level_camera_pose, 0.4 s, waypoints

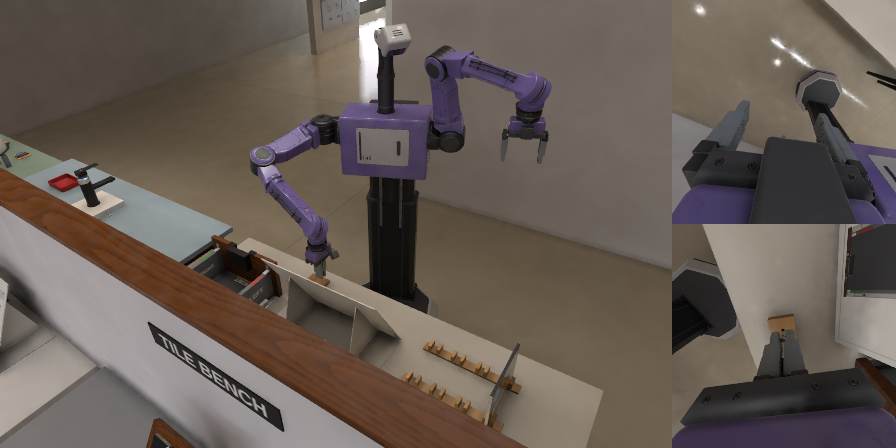R -127 1107 1312, 1 100 0, -58 0 -82, 8. L 519 659 1277, 0 100 0, -96 0 26, 94. Base. Camera 1157, -4 56 83, 100 6 0
R468777578501600500442500418008 L630665569500600500404500526094 B500500500

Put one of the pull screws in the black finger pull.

R445753578500600500489500401000
